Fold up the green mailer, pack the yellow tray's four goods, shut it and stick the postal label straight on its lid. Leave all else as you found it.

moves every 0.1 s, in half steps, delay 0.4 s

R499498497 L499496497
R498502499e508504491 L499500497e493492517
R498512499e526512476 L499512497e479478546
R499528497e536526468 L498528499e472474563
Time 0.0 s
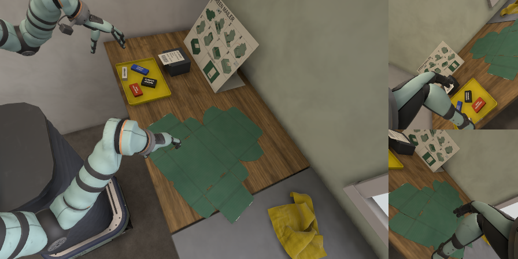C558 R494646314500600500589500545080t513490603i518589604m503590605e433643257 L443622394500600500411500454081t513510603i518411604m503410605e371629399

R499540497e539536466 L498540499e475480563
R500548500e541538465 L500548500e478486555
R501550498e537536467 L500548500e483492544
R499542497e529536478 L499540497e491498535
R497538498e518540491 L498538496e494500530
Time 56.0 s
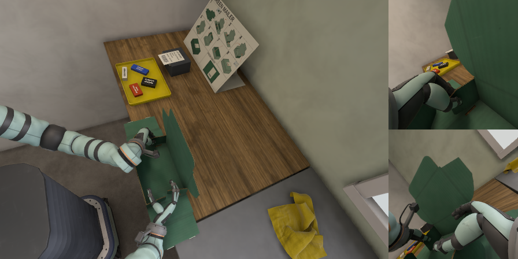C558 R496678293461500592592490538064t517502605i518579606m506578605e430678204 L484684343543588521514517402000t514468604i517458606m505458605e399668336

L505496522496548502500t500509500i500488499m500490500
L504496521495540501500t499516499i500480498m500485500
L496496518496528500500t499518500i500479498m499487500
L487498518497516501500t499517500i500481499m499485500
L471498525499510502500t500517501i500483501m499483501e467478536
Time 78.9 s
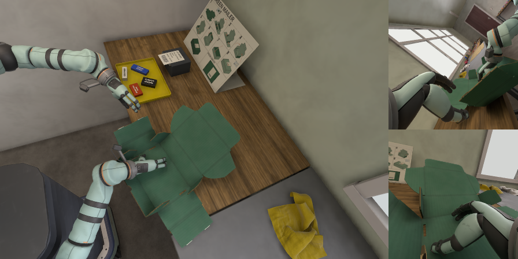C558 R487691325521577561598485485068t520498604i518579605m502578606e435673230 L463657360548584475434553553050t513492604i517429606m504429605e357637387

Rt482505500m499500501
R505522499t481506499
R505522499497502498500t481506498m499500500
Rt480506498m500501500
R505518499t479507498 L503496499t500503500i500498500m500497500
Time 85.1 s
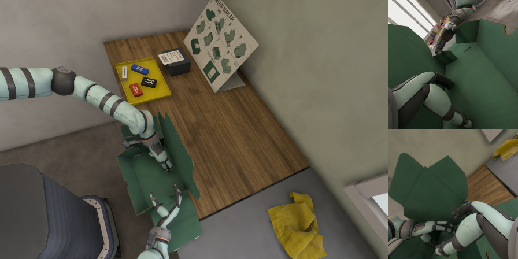C558 R499675290458500591589518541067t512499605i518579605m507578606e442671191 L492692321501600499424501565074t513502605i518416605m503415606e410638368

Rm492505499 L471452463495468501500t499502499
Rm491504499 L465474453492456502500
L462486447490450501500
Rm491504499 L461492446488450500500e495534485
Rm490504499 L459494445488450500500
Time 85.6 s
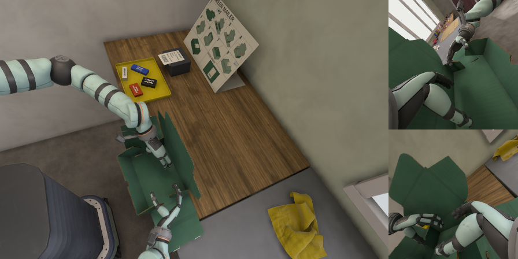C558 R499674290458500591589518541067t512499605i518579605m506578605e442671191 L489675317501600499418501557075t513504605i518416605m504416605e410630373

Rm490504499 L461492446488448500500
Rm490504499 L470502449491452499500
Rm490504499 L481524454493458500500
L492542463496464500500
L503554472500474500500
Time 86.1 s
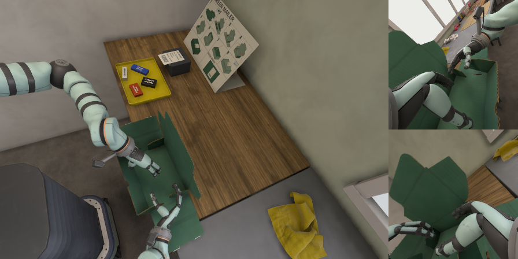C558 R499674290458501591589517541067t512499605i518579605m505579605e442671191 L479672304503600491402505518075t513504604i518416605m504417605e409636370

L506544483500484500500
L502520492
L500504500500498500500
Rm490504499
L500498500
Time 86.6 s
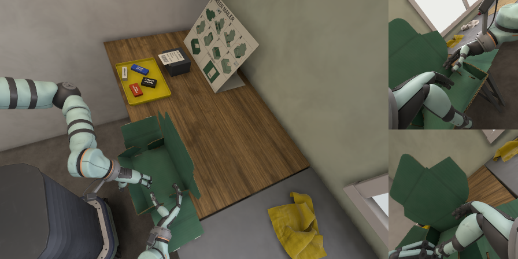C558 R499674290458501591590517541067t512499605i518579605m504579605e442671191 L475681292508599488402506480075t513504604i518416605m504417605e411649356

L511498505
L530496516
L537494520e515478507
L532490517
L527490514
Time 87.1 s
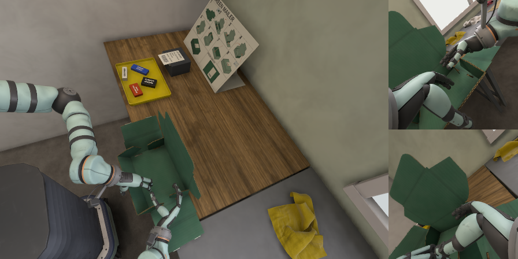C558 R499674290458501591590517541068t512499605i518579605m504580606e442671191 L475683291509599488403506478075t513504604i518416605m504417605e411649356

Rm490503498 L525490513
R501516498501500503500 L523492512t499499501
R501520498506500490500 L522496511
R501522498510498483500 L515498509t499498501
R500522500510498483500 L507498504t500496501
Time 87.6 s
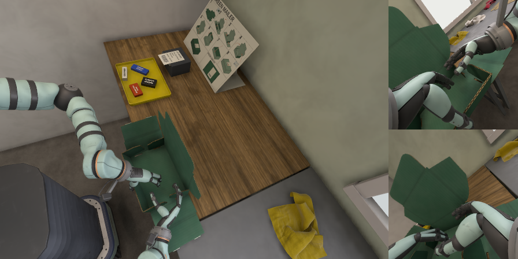C558 R499674290458501591590517541068t512499605i518579605m504580606e442671191 L484681295508599488403505478077t513506604i518416605m504417605e415645357

R498520499509500485500
R498518499509500489500m491502500 Lt500496500
R501516498506500494500m492501500 Lt500497500
Rm493499500
L492500498t500501500
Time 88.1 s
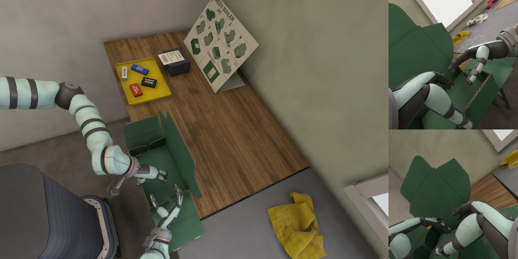C558 R499676290457501590590499543068t512499605i518579605m503581605e438675198 L488680297508599488403505478077t512506604i518416605m504417605e415644357

Rt494500499 L477500495t500502500
Rm494499500 L467488501
Rt493499499m494498500 L463464510
R498512499t492498499m495498500 L465448519e494482529
L468440522e495474532
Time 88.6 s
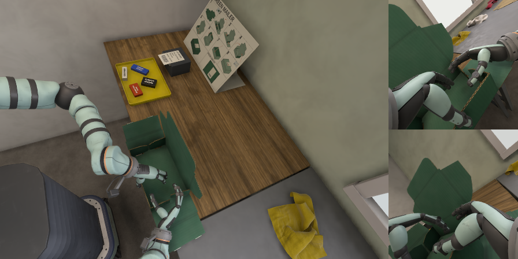C558 R499677290458501591590489542068t517500605i518579605m501581605e435676201 L486680297509599488403506478074t513503605i518416605m504417605e414645357

Rt491497499m496498500 L475452518
L490476508
Rt491497499m496498500
Rt490498499m496498500
Rt490498499m497498500
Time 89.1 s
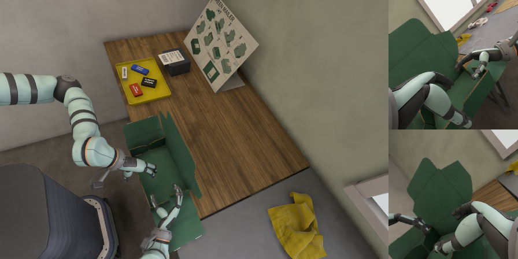C558 R499677290458501591590489542066t516501605i518579605m502580605e436676201 L477669301509599488403506478075t512504605i518416605m504417605e411641364

L489498507493510500500t500495500i500507500m500506500
Rt490498498 L471500520483528497500t500490500i500513500m500511500
L458502531477538495500t500490499m500511500
Rt489497498 L451502534475542494500t500493499m500505500
Rm497499499 L452502532474544493500t500497500m500503500
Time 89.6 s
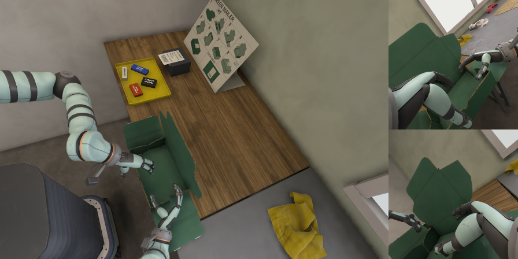C558 R499677290458501591590490542067t514500605i518579605m502580605e436676201 L476667301508599487402506479075t512504605i518417605m504417605e410640366

L455502531474546493500t500497500i500503500
L455502531474546493500t500499500i500500501
L455502531474544493500
L457504537478540486500i500499500
Rm497500501 L459506545482534475500
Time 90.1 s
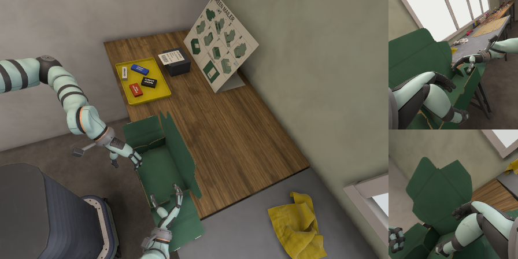C558 R499677290457502590590491542066t513500605i518579605m503579605e436676201 L464668309504593464402510515052t513493604i518429605m504428605e386637383

Rt489496498 L464508548491522464500
L472512546499508455500
Rm497499500 L480514541506498452500
L485514540509492451500
L486516538511490451500
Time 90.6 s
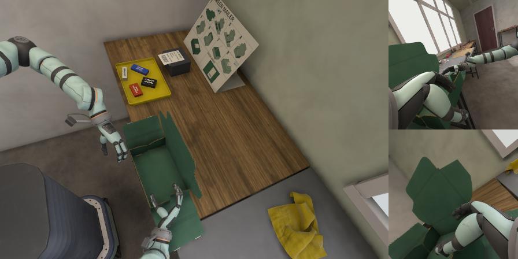C558 R499677290457502590590491542067t513500605i518579605m503579605e436676201 L451669319501584446416530546050t513492604i518429605m504429605e367633389

L486516538511490451500
L487516541509490451500
L487518541509490451500
Rt489497497 L488518539510488452500
L489516538510488452500
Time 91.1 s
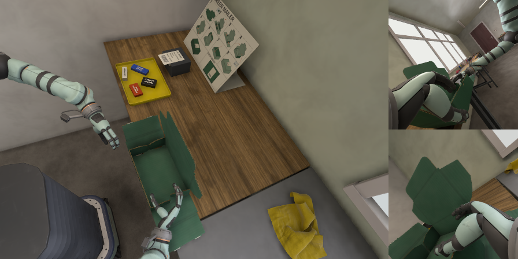C558 R499677290457502590590491543068t513499605i518579605m503580605e436676201 L447673331541578453436562546050t513492604i518429605m504429605e344650377

R499512497504500500500 L500518538508490456500
R502512497505500499500t489497498m498499500 L522518541508492463500
R504514498505500496500 L539512536506496475500
R503514499506500494500t490497498 L544506524
R501516498508500495500 L543500517
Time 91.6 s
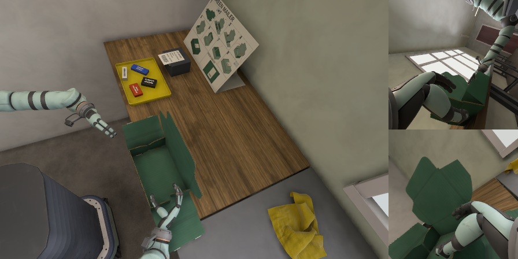C558 R499677290457502590590491543067t512499604i518579605m503580605e436676201 L444677344577554465465581547050t513492604i518429605m504429605e336668352

R501516498508500495500t489498498 L543498514
R501516498506500494500t488498498 L533498511502498501500
Rt489498498 L517498506
Rt489498499
Rt490498499m498501500
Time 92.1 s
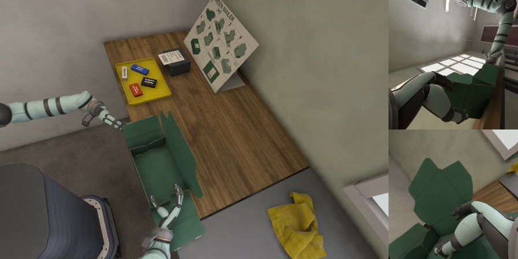C558 R499677290457501590590487543068t516498604i518579605m503578605e436676203 L453680351585542468476584548050t513492604i518429605m504429605e347672351

Rt489499499
hold
Rt488499498 L508492486497502501500
L519478465493506500500
L525472452492508502500
Rt488497499m497501499 L528474449495510504500
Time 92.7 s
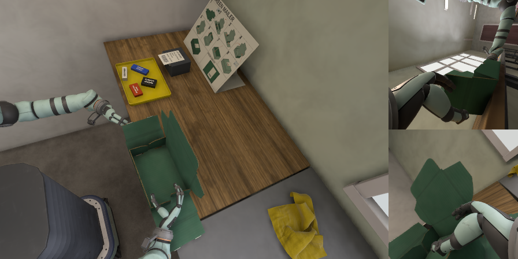C558 R499678290457502590589484543067t521499604i518579605m504579605e436676203 L458679353585543469476584549050t513492604i518429605m504429605e351672352

L527480451499510506500
R501516498 L527486451500510507500
R499518497t487497499 L526492453505508508500
L524498456509506508500
Rm497500500 L522502460519504511500
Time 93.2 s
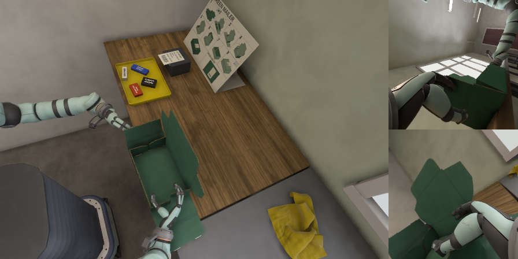C558 R499678290457502590589484543066t521501603i518579605m504579605e436676203 L463674342582543461477586546050t513492604i518429605m504429605e355673352

Rt487496499 L520506463529502518500i500498500
Rt486496499m497500501 L516510470537500520500
L515510476541500520500
L511508486534500518500i501498500e524452561
Rt486496498 L506504494516500508500e512472533
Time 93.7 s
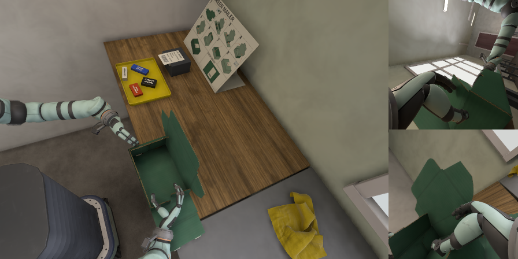C558 R499678290457503590589484543066t522501603i518579605m504580605e436676203 L469674331575554462472578556049t513492604i517431605m504429605e360670357

Le504492509
L503498499502500501500
Rt484496498
Li501501501
Rm496499499
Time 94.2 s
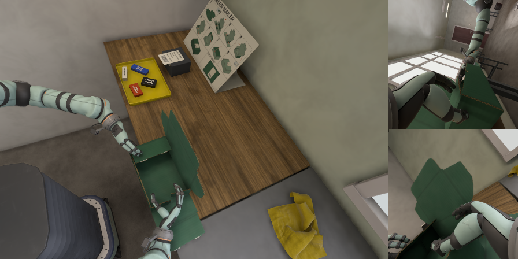C558 R499678290457503590589484543067t522500603i518579605m504580606e436676203 L471676327567571479463556574051t513492604i517428605m504429605e364661369

R499516497505502503500t483496498 L505502496508502510500
R499514497503502507500t484495498 L507506492520506524500i500501500
R499512497501500505500t484495498 L510508492529510534500i500501500
L510510492529510541500
Rt486495498m496501500 L511512493527508544500i501501500
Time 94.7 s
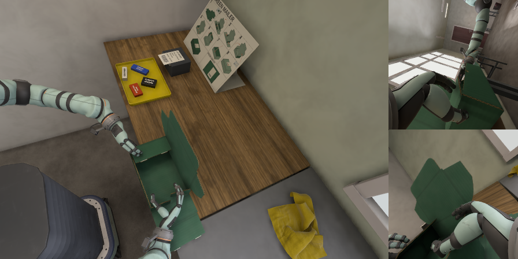C558 R499678290457502590589484542067t521500603i518579605m504579605e436676203 L471676327566572480462555574051t513492604i518428606m504429605e365660371

Rt486495497 L510514495525506543500
L510516495525504543500
Rm496502500 L510522495527502544500e582466489
Rt486496498 L509520496522500532500
Rt487495498 L507508497511500516500i500501499
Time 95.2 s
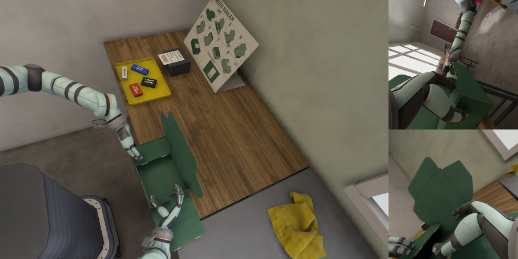C558 R499678290458503591590487542068t518498603i518579605m503578605e436676202 L472680326536593496456521587051t513492604i518429606m504429605e384646378

hold
hold
Rt487495497 Li499501500
L500504500496500502500t500494500m500505500
Rt487495497 L501514503492500509500
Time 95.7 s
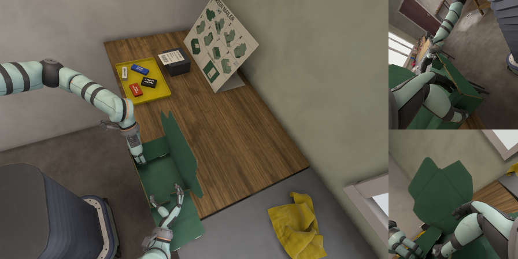C558 R499677290458503591590487542070t517496602i518579605m503579605e436676202 L473684326509599512455493589050t513492604i518429605m504429605e397640376

Rt487494497 L500522504492500509500m499500500
L500522504t500494500i500505501m500501500
Rt488495497 L499518506i500505500
Rt488495497m497502500 L497514505t500495500i500506500m500504500
L497508505t500495500i500505500
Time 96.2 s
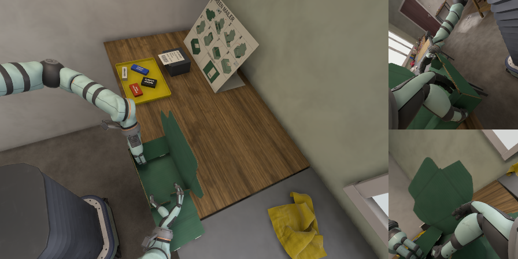C558 R499677291458503591590487542072t517494602i518579605m503579605e436676202 L472686326506599509455494589046t513489604i517430605m504432605e397641376

L499502506t500495500i500505500m500504500
Rt488496498 L499500506498500499500t500495499i500505499
L497498505492500498500t500495499i500506499m500504499
Rt489496498 L497496505489500495500
L499494506490500494500t500496500i500506500m500503500
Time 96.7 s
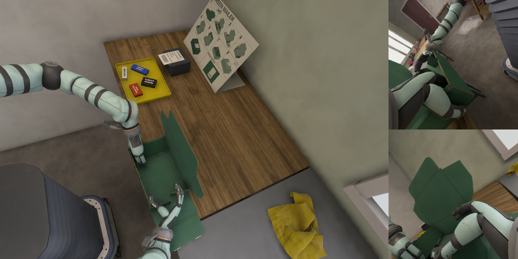C558 R499677291458503591590487542075t517492601i518579605m504580605e436676202 L471690328504600508455495589035t513482604i517436605m503434605e396642376

L499494506488500493500t500496499i500506499m500503500
L499494506487500494500t501495499i500507499m500504500
L499496506490500497500t501494498i500508498m500504499
Lt501494498i500508498m500504499
Rm496501500 L500498500t500493498i500508498m500504499
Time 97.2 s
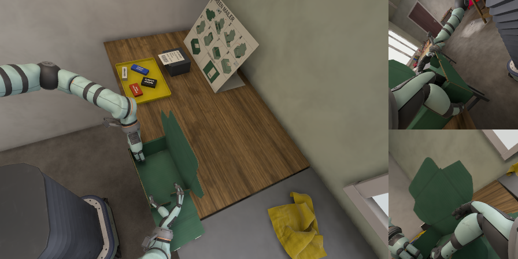C558 R499677290458503591590487542075t517492602i518579605m504580605e436676202 L471690329509600500455504589025t513476604i518439605m504438605e391644377

Rt490496498 Lt500493499i500508499
Lt500493499m500503500
Rm496500499 Lt501491498i499508499m500503500
Lt501489496i499509497m500504499
Lt501487496i499510497m500505499
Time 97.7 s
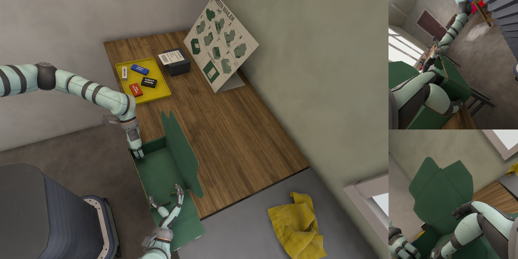C558 R500677290458503590590487542075t517492602i518579605m504580606e436676202 L471689330511599494455510589014t513471602i518445604m504444604e389645377

Lt501486495i500510497
Lt502486494m500504499
Lt502485494i500509497m500504499
Lt502484494
Lt502483493i499511496m500504499
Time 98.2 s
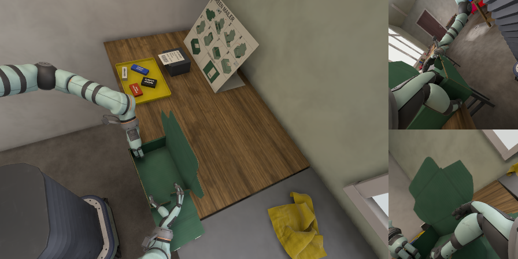C558 R499678291457503590590487542075t517492602i518579605m504579605e436676202 L470689330511599494455510589007t513469603i517450604m504448604e389645377

Rt490497497m496501500 Lt502481492i499512496m500505499
Lt502480491i499513495m500506498
L502498497t503478490i500514494m500507497
Rt490496498 Lt503477489i500515494
Lt502481491i500512495m501506497
R495514492504502500500t490496498 Lt501493497i499505498m500502499
R494514491504504500500 L502496497500502500500t500501500i499500500m500499500
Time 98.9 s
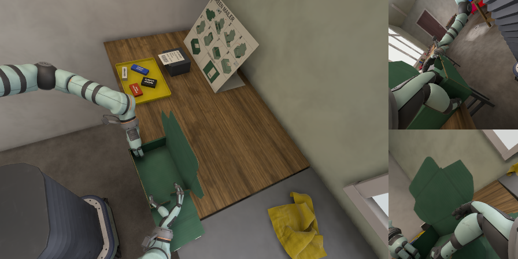C558 R499678291457503590590487542074t518492601i518579605m504580605e436676202 L470689330511599494455510589004t513467603i517451604m503451604e389645377

R492514490503504502500 L499494497500504500500t500501500i499499500m500499500
R492514490503504502500 L499494497500504500500t500501500i500498500m500498500
R492514490504506500500 L501496498t500502500i500498500m500498500
R492514490t490496498 L501498498500502500500t500506500i500495500m500495500
Rm496500501 L500496500500504500500t500514501i500488500m500488500
R498516496505502503500 L502492501500504500500t500518501i501481499m500485500
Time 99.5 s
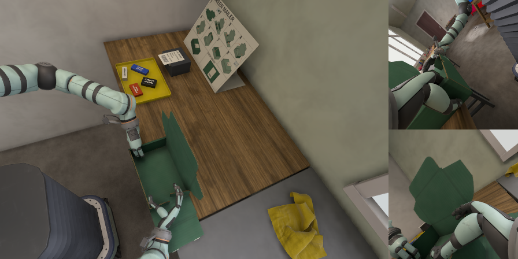C558 R499678290460503591591487541074t519493601i518579605m504580605e434677201 L470689330511599493457511590008t513470603i517449605m503449604e390645377

Rm496498501 L502466501t500520501i501476498m501480499
Rm496497500 L500434500t500519500i501474496m501475498
Rm496496500 L503420495502498501500t500517500i500486500m501473496
Rm496496500 L510424492501496503500t500511500i500497502m500485499
R498514496m496496500 L529454480501486505500m500501501
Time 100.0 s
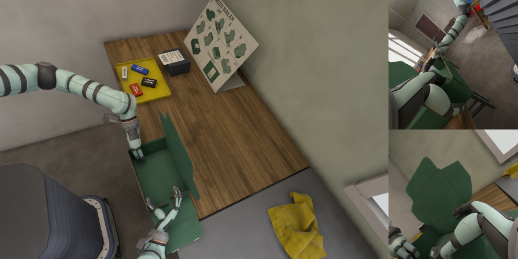C558 R498678289462502592592487538076t519492601i518579605m504582606e432677201 L470688330511599493460511591034t513482604i517435605m503436605e390645377

L549486469502474508500i500504501m500509503
Rm496496500 L558500463502468508500
L557502460504466509500m500504501
L557504460504466509500
Rm496496500 L556510462505468508500
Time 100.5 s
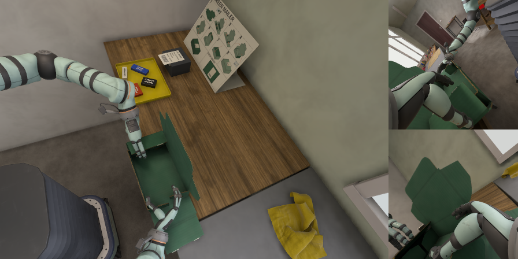C558 R498678289462502593592487538076t519492601i518579605m504581605e432677201 L473671328509599495455509589081t513505605i518415605m504408603e395635380

L539536475502478504500
L518564485502488501500
L506580494t500499500
L499590502
Rm497498500 L495600511t505488504
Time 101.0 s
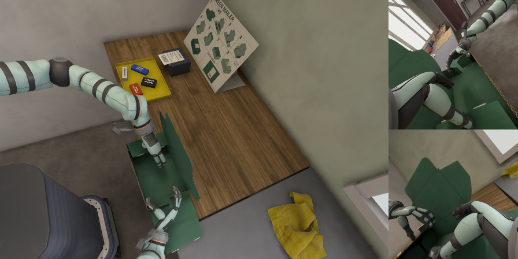C558 R498678289462502593592487538075t519491601i518579605m504579605e432677201 L490673317501600500428500569076t513505605i518417605m504416605e411634370

R508502507499500502500t489496498 L505498508496500500500i500496500m500497500
Rt492497499m497500500 Lt510473512
Rt497500501 Lt508480506
Rt502506504m497501500 Lt502497501
Rt505509504m496502500 Lt498505499
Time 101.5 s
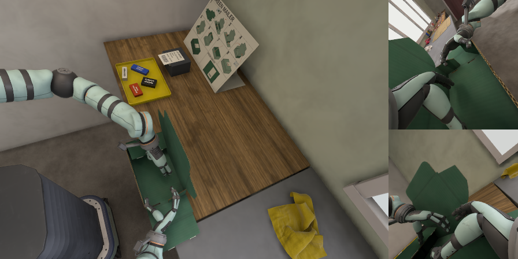C558 R496678287462502593592486537074t512492600i518579605m503577605e432677200 L491683315495599509425490566081t506526595i518417605m504416605e415635365

Rt505508503 L496494495
Lt498504499
Rm499500500
hold
hold
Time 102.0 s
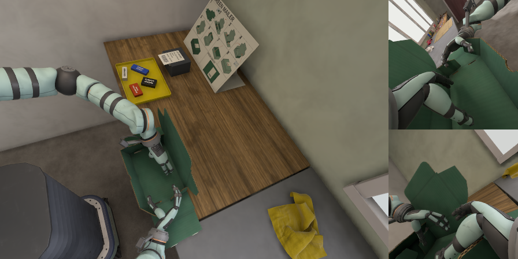C558 R497677289462502593592487538071t511496603i518579605m502579605e431677200 L492681315498600503425497567079t514505605i518413605m504413605e413637366

Rm499500499 L502528504498498496500
L508554510494496491500
L508544507494496494500
Rm499500500 L501524503
L498514499
